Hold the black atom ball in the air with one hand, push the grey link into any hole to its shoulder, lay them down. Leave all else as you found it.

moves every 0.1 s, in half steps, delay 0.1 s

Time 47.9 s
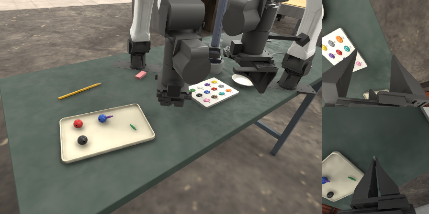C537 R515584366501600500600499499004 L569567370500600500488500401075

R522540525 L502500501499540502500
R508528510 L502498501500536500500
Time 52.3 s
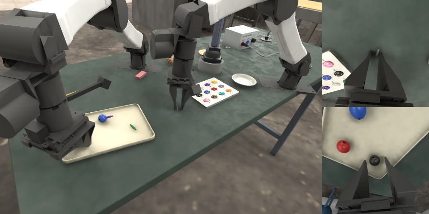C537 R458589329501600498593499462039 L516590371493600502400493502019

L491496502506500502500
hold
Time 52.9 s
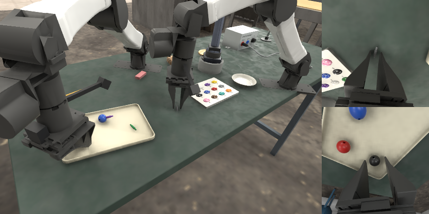C537 R458589329501600498593499462039 L515590372492600504400492502019

hold
hold
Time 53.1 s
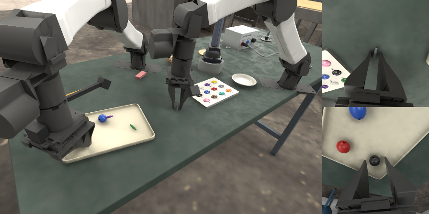C537 R458589329501600498593499462039 L515590372492600504400492502019

R497502503500500500500
R495500503499500502461 L502508501502500499481
hold
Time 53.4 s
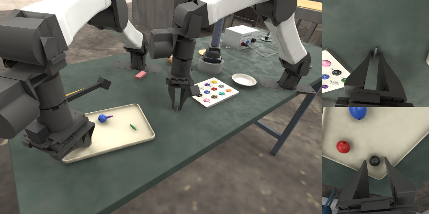C537 R458589329500600498593499462039 L515590371492600504400492502018

R496496501
hold
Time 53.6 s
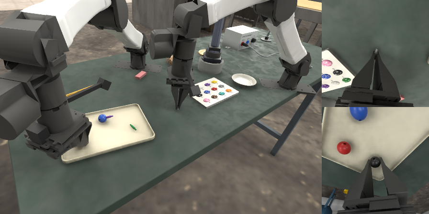C537 R458589330500600499593499462022 L516590372493600505400493501004

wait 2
R496476499 L498492499
R499458498496500499500 L496476501501500504500
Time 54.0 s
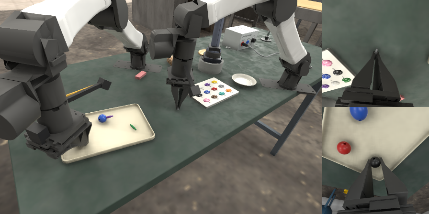C537 R458589330500600499593499462022 L516589372493600505400493501004

R506438500494500490500 L496466501505498514500
R516432509493498479500 L496460499506498524500
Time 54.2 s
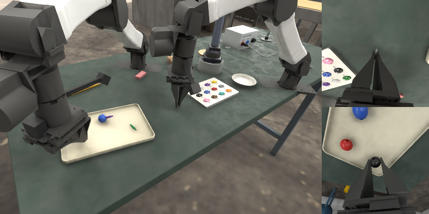C537 R458583330503600497593497462022 L515587372490599506401490501004

R538438529489498470500 L493454502508498533500
R560452545488498466500 L489452503509498538500
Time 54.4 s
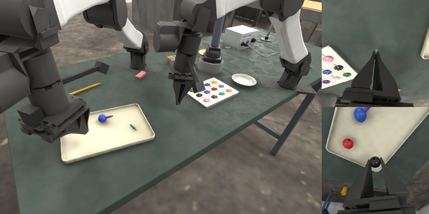C537 R461577331512599494592486463022 L515583372480598508402480500004

R574468557489498464500 L486452507509498538500
R572480555489498464500 L485456510509498538500
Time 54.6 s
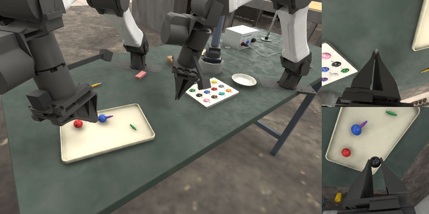C537 R467574335521597491591477464022 L514580372470595510405470498004

R576490556489498464500 L480460513509496536500
R581496555487498463500 L477466515509496536500
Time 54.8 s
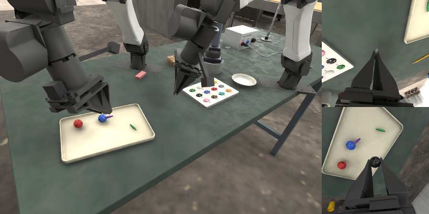C537 R476573342536592487586462466022 L511575374456589513410456496004

R584496558487496463500 L471468517509496538500
R584492558489496464500 L470468519509496538500
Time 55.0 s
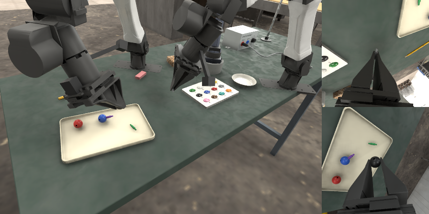C537 R484573347547587483581450469022 L509572376446582516416446493004

R581490559489498464500 L468468518509496538500
R576488564489498464500 L468468518509496538500
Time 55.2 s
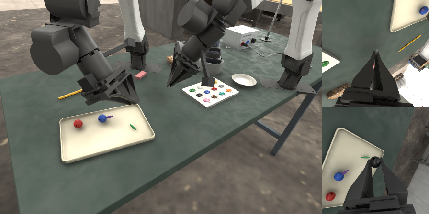C537 R490572351555581481576442471022 L506570377438577517422439491004

R562486569488498466500 L470470519509498536500
R544484566490498468500 L473472517508498531500
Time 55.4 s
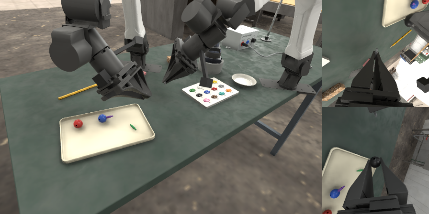C537 R498571357565573478569432474022 L503567378429568518430430488004

R529486555492498475500 L477476517508500525500
R516488542495498482500 L482480514505500520500
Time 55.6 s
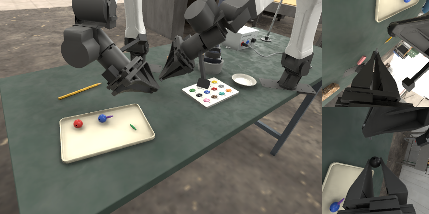C537 R502569365573564476560423478022 L500565380421558519439422485004

R506492522497500489500
R502496509497500495500
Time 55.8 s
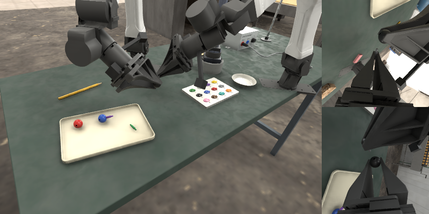C537 R503569367575562476558421479022 L499564381419555520442420484004

R499498502
L498494506
